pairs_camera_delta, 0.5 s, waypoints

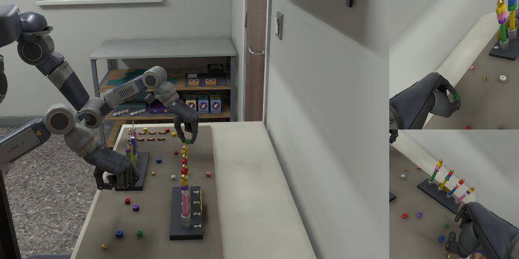R -194 156 1102, 2 92 40, 100 -3 0, 14, tips 17 26 106, 17 68 108, 7 44 74, -10 40 66, -21 39 59. L -26 34 1482, 3 92 39, -93 -11 34, 3, tips 15 -36 124, 15 -64 125, 7 -44 66, -10 -41 58, -21 -40 53. Base. Camera 1462, -3 -92 -39

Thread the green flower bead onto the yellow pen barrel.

R: position x=+0 y=-1 z=+1 rotation rx=-0.1 ry=+0.0 rz=-0.2 thumb thumb_x=+0 thumb_y=+0 thumb_z=+0 middle middle_x=+0 middle_y=+0 middle_z=+0 ring ring_x=+0 ring_y=+0 ring_z=+0 little little_x=+0 little_y=+0 little_z=+0 | L: position x=-94 y=-33 z=-78 rotation rx=+0.6 ry=+19.1 rz=+8.4 grip=-3 thumb thumb_x=+1 thumb_y=-6 thumb_z=-2 index index_x=+1 index_y=+6 index_z=-2 middle middle_x=+0 middle_y=+0 middle_z=+0 ring ring_x=+0 ring_y=-1 ring_z=+0 little little_x=+0 little_y=-1 little_z=+0 | base forward=-1 left=+0 turn_left=+0.0
